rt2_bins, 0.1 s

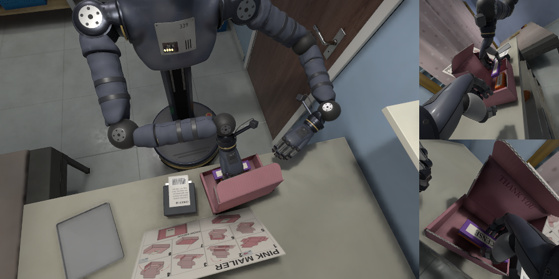R 521 99 934, -1 -1 -100, 100 8 -1, 31, tips 15 23 124, 21 69 125, 4 69 125, -13 68 121, -28 66 109. L 491 297 943, 14 -35 -93, -35 86 -37, 25, tips 15 -27 124, 21 -67 125, 4 -67 125, -12 -67 121, -27 -69 109. Base. Camera 699 -70 1739, -37 14 -92, 27 96 4

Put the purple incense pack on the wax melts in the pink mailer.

0 134 131 117 129 128 128 213 128 128 128 128 128 128 128 128 128 128 128 128 128 128 128 128 128 128 128 128 128 189 128 128 128 128 128 128 128 128 128 128 128 128 128 128 128 128 128 128
